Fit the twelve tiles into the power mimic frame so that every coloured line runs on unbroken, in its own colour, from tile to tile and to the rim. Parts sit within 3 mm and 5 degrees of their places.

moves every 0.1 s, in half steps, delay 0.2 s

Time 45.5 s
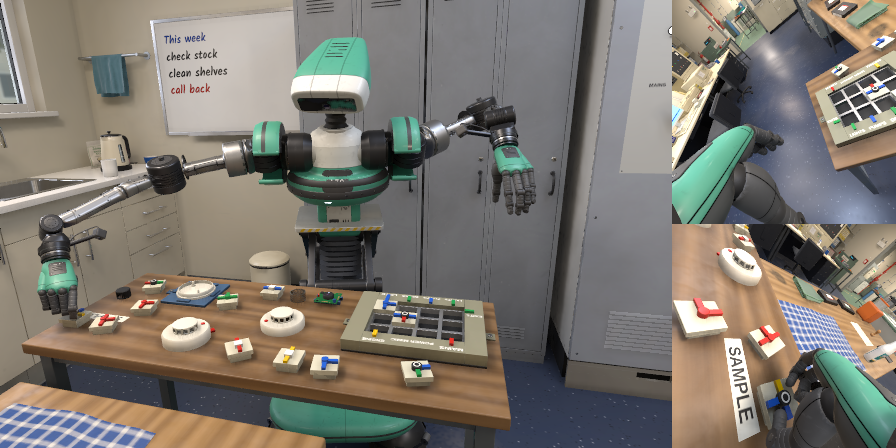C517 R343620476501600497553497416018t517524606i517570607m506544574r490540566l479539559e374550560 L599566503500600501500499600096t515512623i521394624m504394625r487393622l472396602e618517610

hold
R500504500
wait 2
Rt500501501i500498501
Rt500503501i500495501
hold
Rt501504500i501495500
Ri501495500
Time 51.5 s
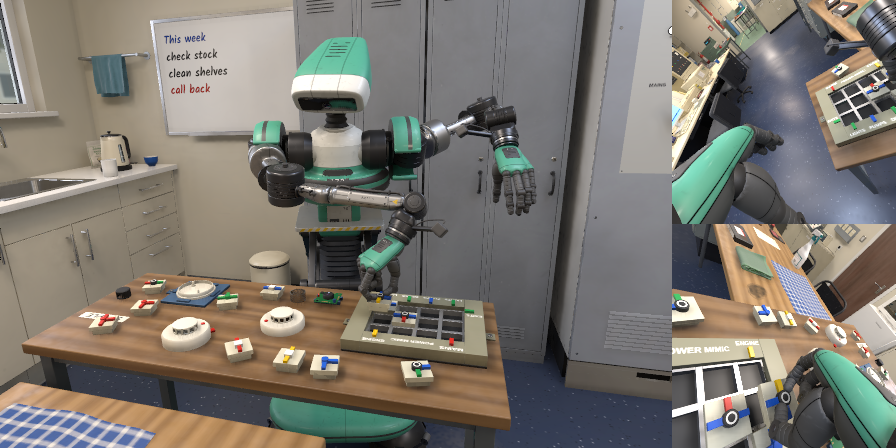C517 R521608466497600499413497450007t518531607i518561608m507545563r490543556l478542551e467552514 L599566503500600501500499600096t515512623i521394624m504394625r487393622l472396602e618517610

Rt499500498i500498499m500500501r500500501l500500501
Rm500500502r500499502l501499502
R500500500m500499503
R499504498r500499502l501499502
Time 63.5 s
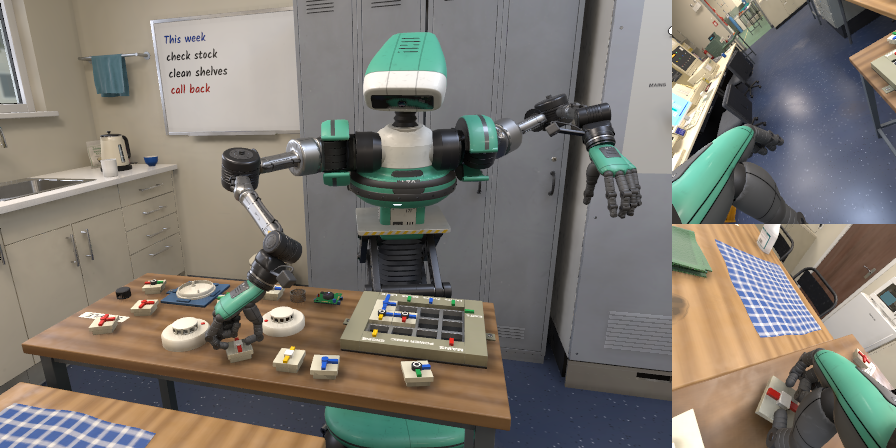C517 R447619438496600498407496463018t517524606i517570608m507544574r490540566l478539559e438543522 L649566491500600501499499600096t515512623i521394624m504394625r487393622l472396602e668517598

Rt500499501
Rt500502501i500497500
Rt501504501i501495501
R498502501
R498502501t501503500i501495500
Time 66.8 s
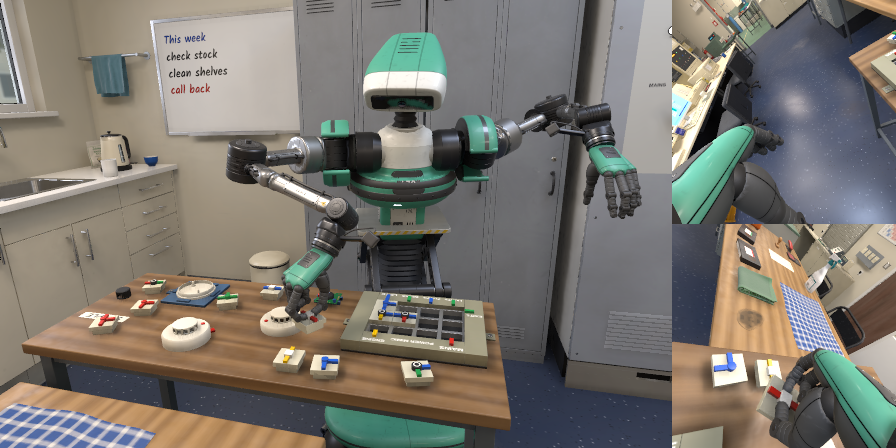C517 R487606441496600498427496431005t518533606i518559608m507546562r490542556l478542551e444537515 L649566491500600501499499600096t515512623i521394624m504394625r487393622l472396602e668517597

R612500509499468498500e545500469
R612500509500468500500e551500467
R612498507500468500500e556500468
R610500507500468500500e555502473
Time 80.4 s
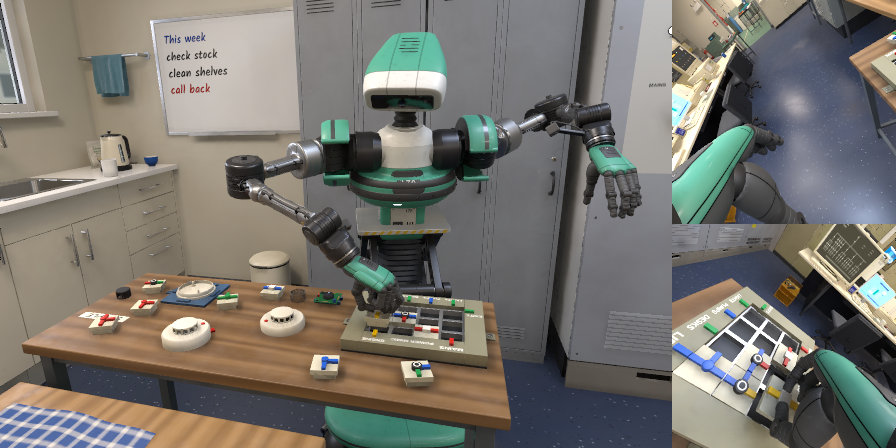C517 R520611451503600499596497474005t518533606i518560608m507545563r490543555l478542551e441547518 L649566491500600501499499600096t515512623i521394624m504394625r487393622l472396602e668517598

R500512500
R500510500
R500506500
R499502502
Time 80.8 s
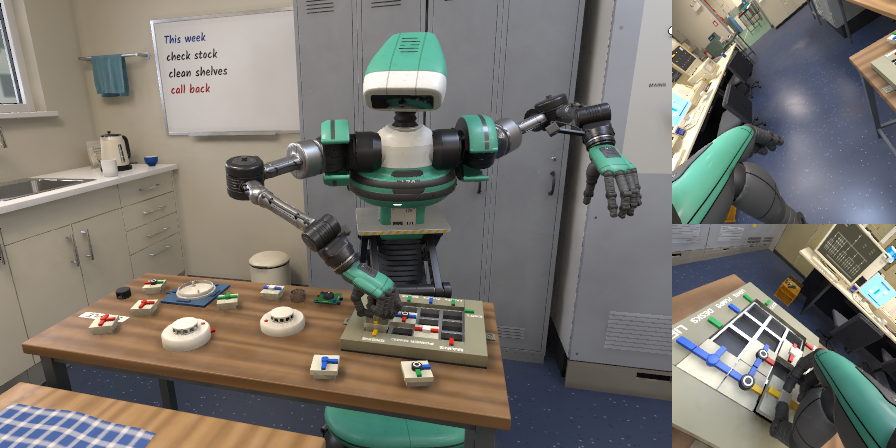C517 R519614452503600499596497474005t518533606i518560608m507545563r490543555l478542551e441547518 L649566491500600501499499600096t515512623i521394624m504394625r487393622l472396602e668517598

R499502502
R502502501
R506500498
R499500498
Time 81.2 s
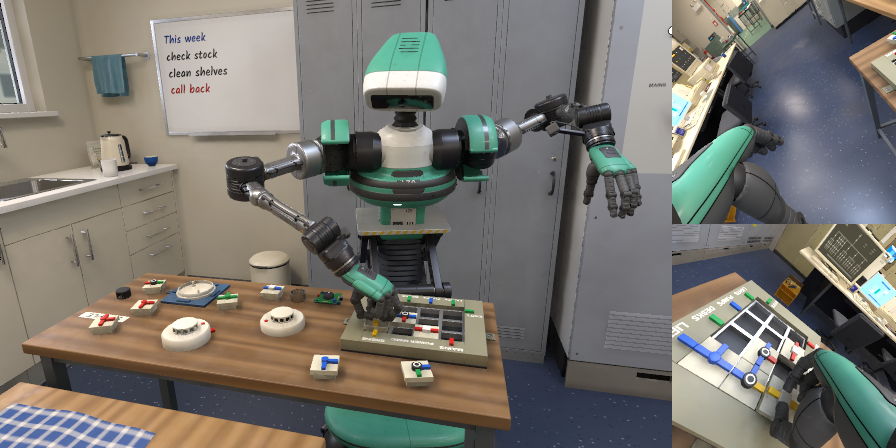C517 R519615452503600499596497474005t518533606i518560608m507545563r490543555l478542551e441548518 L649566491500600501499499600096t515512623i521394624m504394625r487393622l472396602e668517598

R493500498
R498500499
R503500497
R500502500
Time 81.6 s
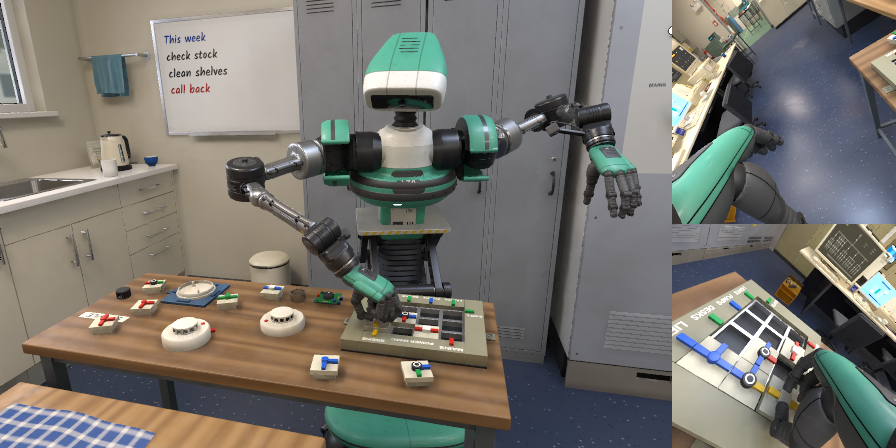C517 R519616452503600499596497474005t518533606i518560608m507545563r490543555l478542551e441548518 L649566491500600501499499600096t515512623i521394624m504394625r487393622l472396602e668517598

R497500503
R501500504
R504502501
R502506499
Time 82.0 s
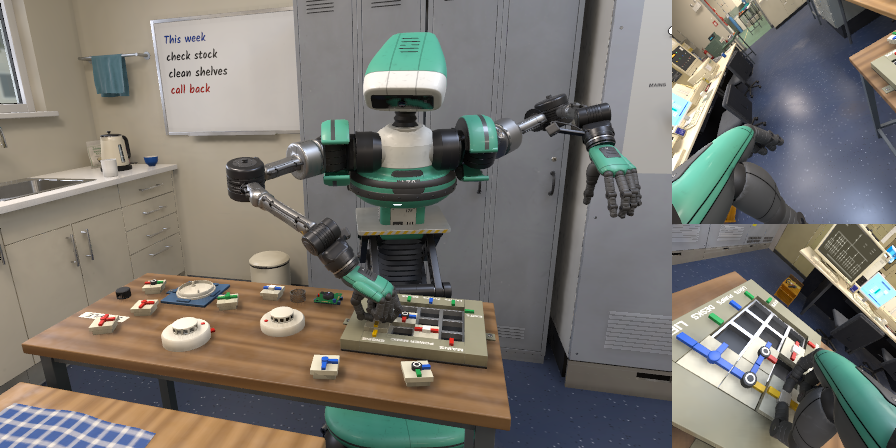C517 R519616452503600499596497474005t518533606i518560608m507545563r490543555l478542551e441548518 L649566491500600501499499600096t515512623i521394624m504394625r487393622l472396602e668517598

R498508499
R498510499
R498510501
R498506501
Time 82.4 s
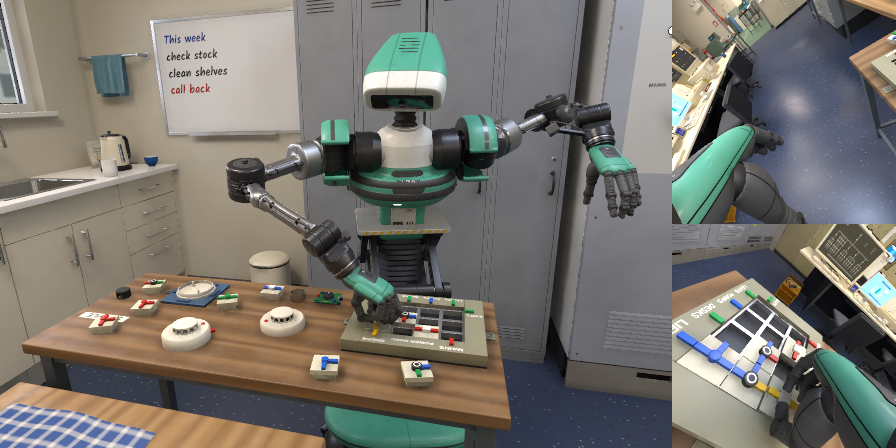C517 R519617452503600499596497474005t518533606i518559608m507545563r490543555l478542551e442549518 L649566491500600501499499600096t515512623i521394624m504394625r487393622l472396602e668517598

R500502500
hold
hold
Rt500502499i501497498
Rt500500501i500499500
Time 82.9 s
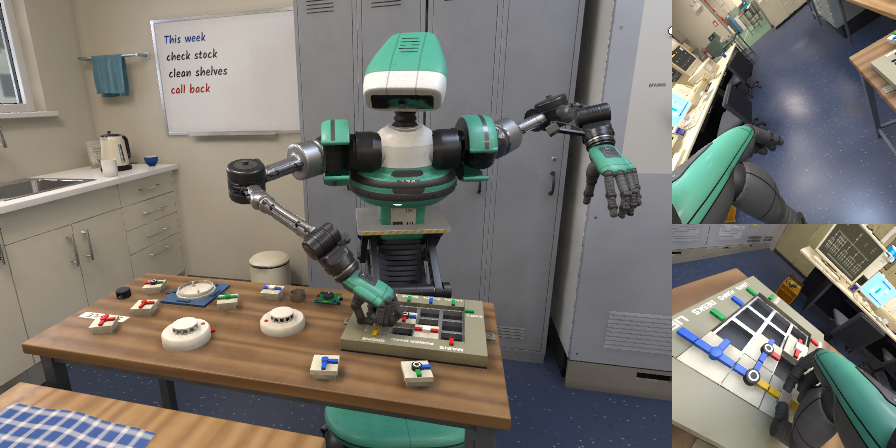C517 R519618452503600499596497474005t518533606i518560608m507545563r490543555l478542551e442550518 L649566491500600501499499600096t515512623i521394624m504394625r487393622l472396602e668517598

Rt500499500i500501500
Rt500498500i500502500
Rt500497501i500503500
Rt500496501i499503500
Rt499491501i498510500m500499504r500499504l500499503
Rt499491500m500498507
Rt499490501i499506500m500498507r500498507l501498506
R498502501t499493500i500501500m499500506r500499504l500499503
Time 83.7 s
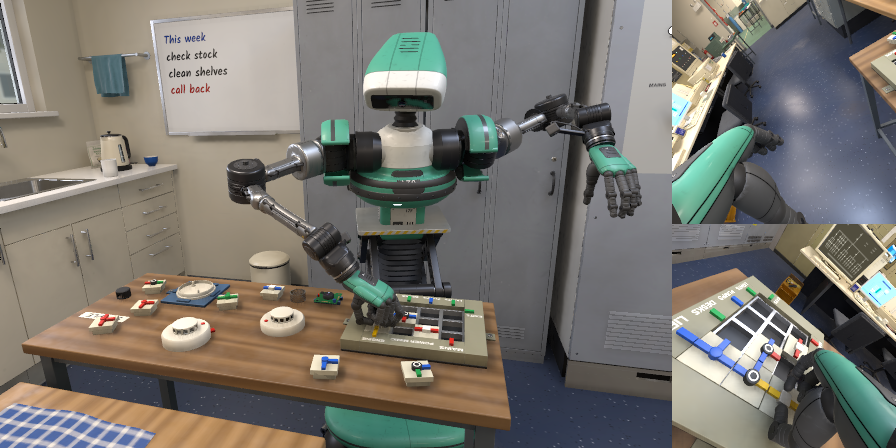C517 R519618452503600499596497474012t518528606i517565608m507545564r490542556l478542551e442550518 L649566491500600501499499600096t515512623i521394624m504394625r487393622l472396602e668517598

Rt500498501m499500505r500499506l501499505
Rt500502500i500498499l501499503
R498494501t501506499i501495498m500500499r500500501l501500500
R500482500t501507499i501494498m500500497r500500497l501500497
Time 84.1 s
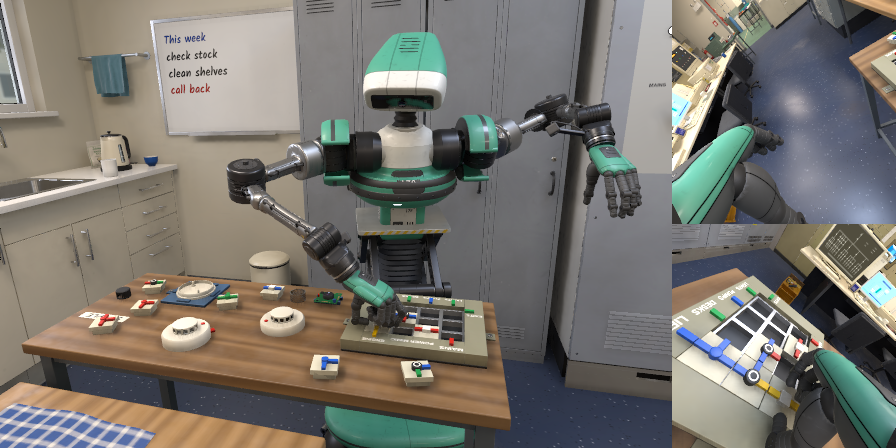C517 R519618452503600499596497474022t516520606i517570608m506544572r490540563l478540557e442549518 L649566491500600501499499600096t515512623i521394624m504394625r487393622l472396602e668517598

R492466502500504500500t501506499
R477456506500510500500t500499501i499504501m500500502r500500502l500500502
R452460515499520498500i499505502m500500502r500500502e463474539
R425476521499532498500m500500502r500500502l500500502
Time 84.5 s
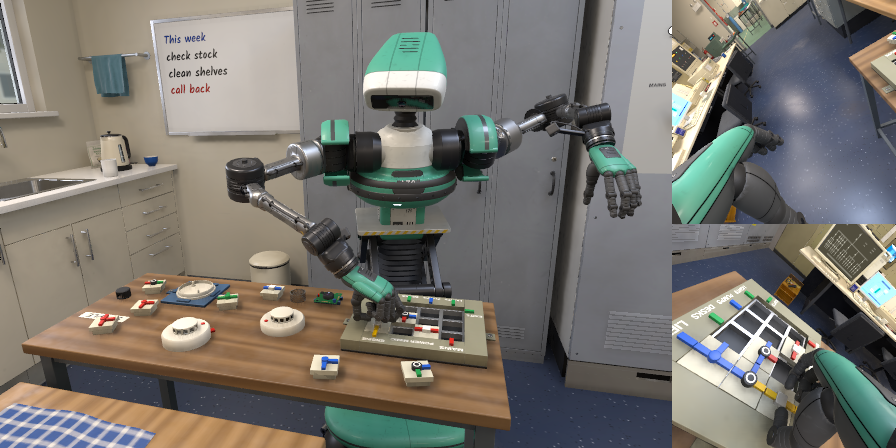C517 R518615452502600499596497473012t517527605i518565606m506543571r490540563l479539556e441548519 L649566491500600501499499600096t515512623i521394624m504394625r487393622l472396602e668517598

R405490526500540500500m500500502r500500501l500500501
R398498528500542500500
R396498528500544500500r500500501
R396500528500544500500
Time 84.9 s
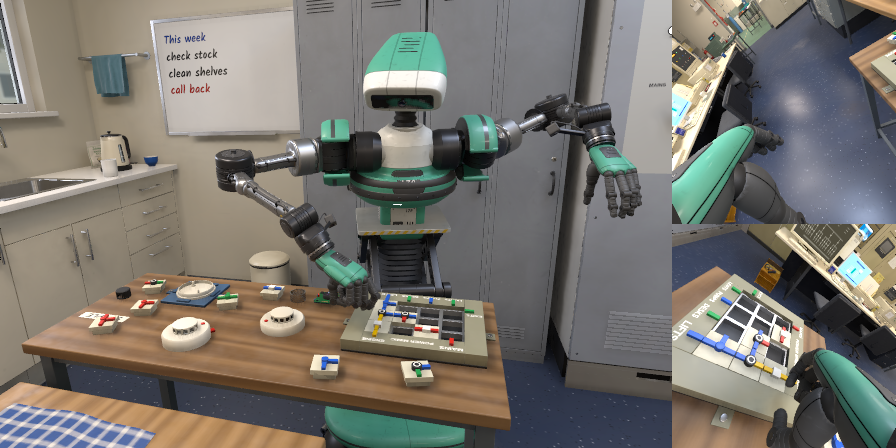C517 R504609456503600498588497453017t517525606i517570608m506543573r490540565l479539559e430544532 L649566491500600501499499600096t515512623i521394624m504394625r487393622l472396602e668517598

R396500528500544500500
R394500529502544499500
R394500529502544501500
R395500526501544502500
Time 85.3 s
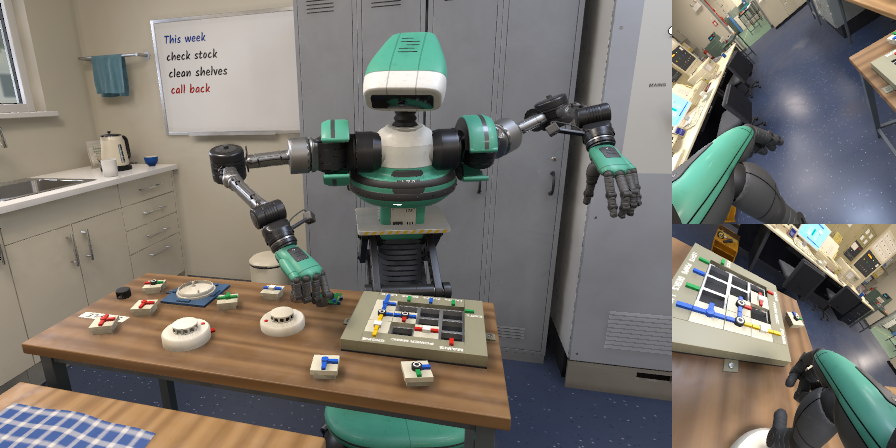C517 R484609461503600496571496429017t517525606i517570608m506543575r490540566l478539559e422543552 L649566491500600501499499600096t515512623i521394624m504394625r487393622l472396602e668517598

R395500526500544500500
R394500529500544500500e498500569
R394500529501544502500e500504562
R395500526501544502500
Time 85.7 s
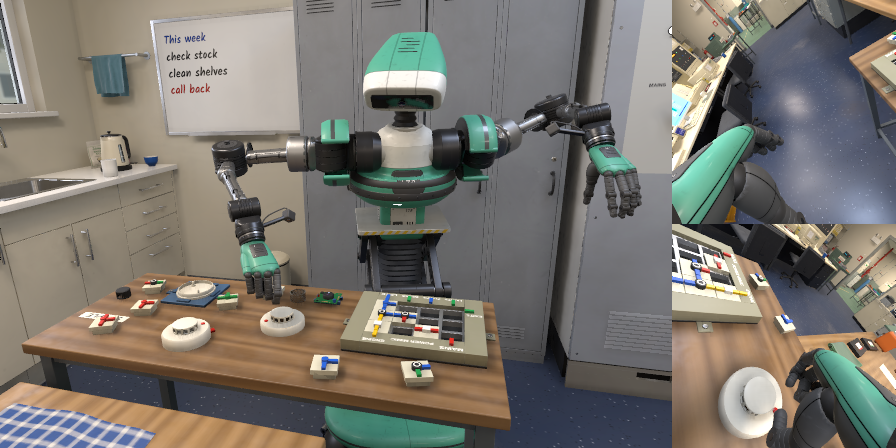C517 R458609468502600496540496408017t517525606i517570608m506543575r490540566l478539559e420541569 L649566491500600501499499600096t515512623i521394624m504394625r487393622l472396602e668517598

R395498526500544500500
R394502529502544499500
R396500528501544502500
R395500526501546502500e506502529
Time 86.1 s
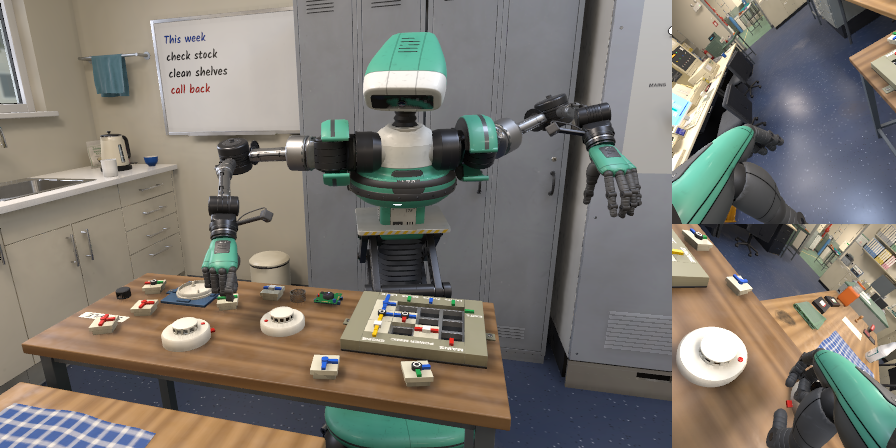C517 R435609474500600496508496400017t517525606i517570608m506543575r490540566l478539559e421541581 L649566491500600501499499600096t515512623i521394624m504394625r487393622l472396602e668517598

R395500526500546500500e506508521
R393498527500544500500
R394500529502544501500
R396498528501544502500
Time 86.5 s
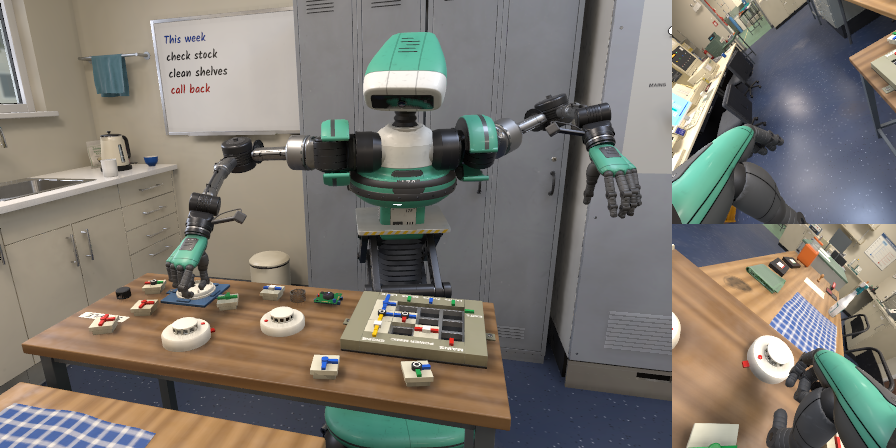C517 R412609479499600496474496404017t517525606i517570608m506543575r490540566l478539559e422541587 L649566491500600501499499600096t515512623i521394624m504394625r487393622l472396602e668517598

R400502527501542502500
R405502524501540502500
R426504518500532500500e498506492
R452506513500520500500
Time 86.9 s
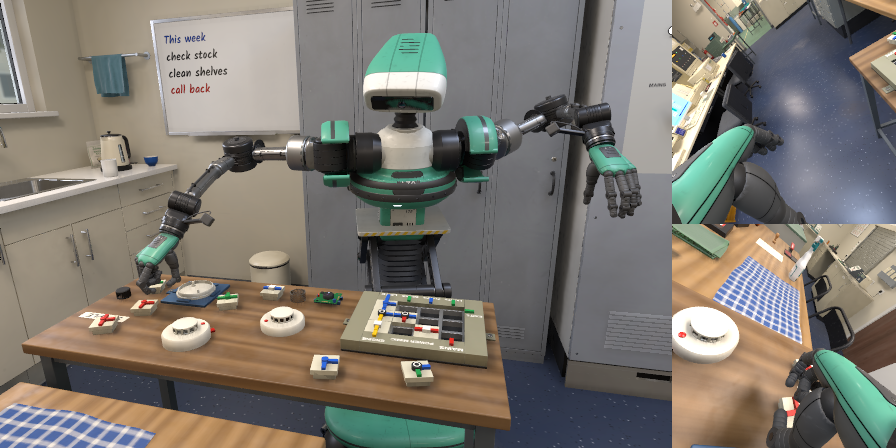C517 R392609485498600497448496415017t517525606i517570608m506543575r490540566l478539559e422540588 L649566491500600501499499600096t515512623i521394624m504394625r487393622l472396602e668518598

R475504507501512502500
hold
R500500500
hold
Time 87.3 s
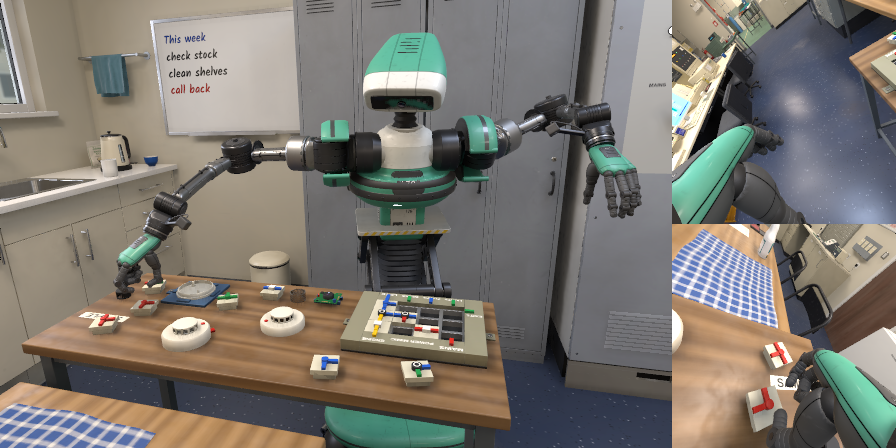C517 R377610489498600498431497428017t517525606i517570608m506543575r490540566l478539559e422541586 L649566491500600501499499600096t515512623i521394624m504394625r487393622l472396602e668518598

hold
R501508498
R501516498
R501526498499500498500
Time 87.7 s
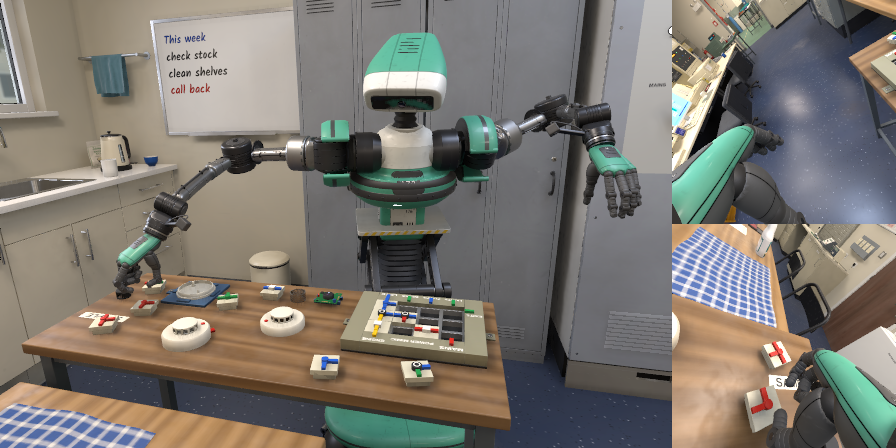C517 R377610489497600498430496428017t517525606i517570608m506543575r490540566l478539559e422541586 L649566491500600501499499600096t515512623i521394624m504394625r487393622l472396602e668518598

R501532498
R501532498
R502526499
R500518500500502500500
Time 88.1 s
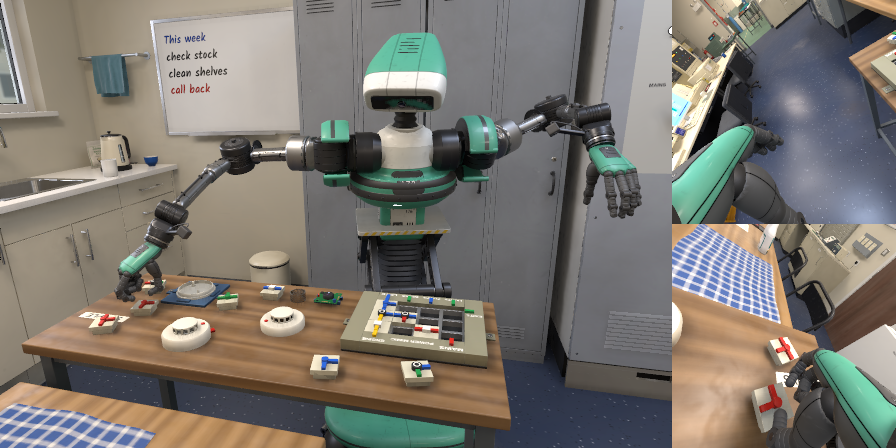C517 R378617488498600498430497428017t517525606i517570608m506543575r490540566l478539559e421541584 L649566491500600501499499600096t515512623i521394624m504394625r487393622l472396602e668518598

R500512500
hold
hold
Rt500499501
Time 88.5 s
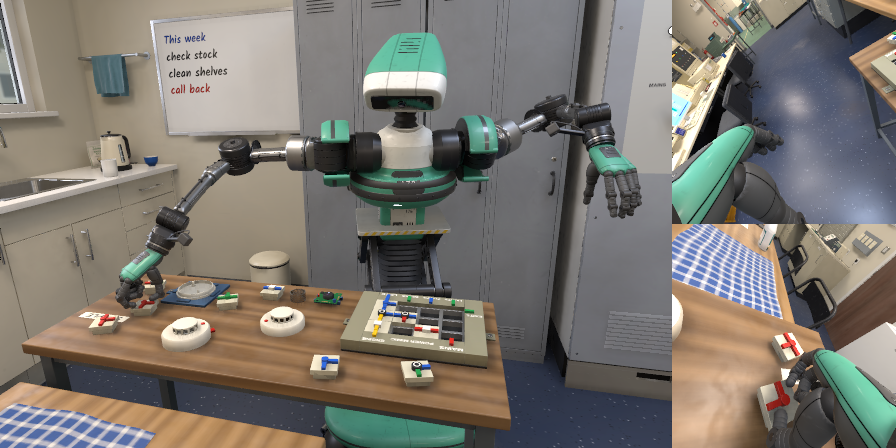C517 R378620488498600497430497429017t517525606i517570608m506543575r490540566l478539559e421541583 L649566491500600501499499600096t515512623i521394624m504394625r487393622l472396602e668518598

hold
Rt500502501i500497500
Rt501504500i501495500
hold
Rt501503500i501495500
Rt500498500i500495500
Ri500495500
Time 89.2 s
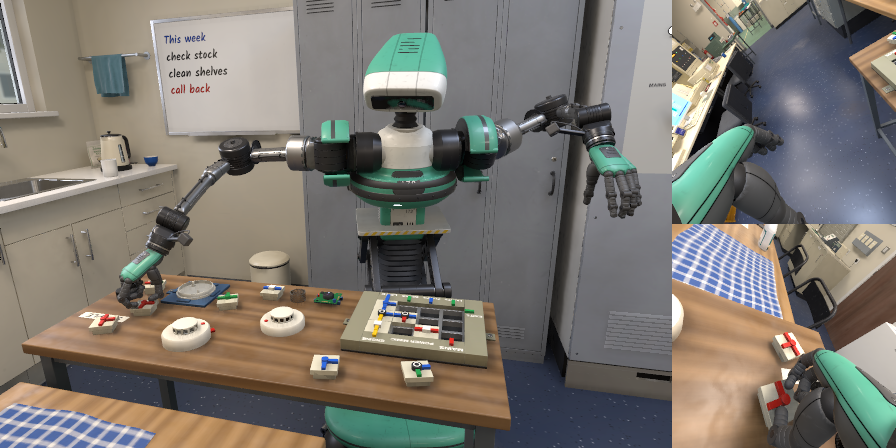C517 R378620488498600497430497429012t517527606i518565608m506543575r490540566l478539559e421541583 L649566491500600501499499600096t515512623i521394624m504394625r487393622l472396602e668518598

Ri500495500
Rt500498501i501495500
hold
Ri500500501
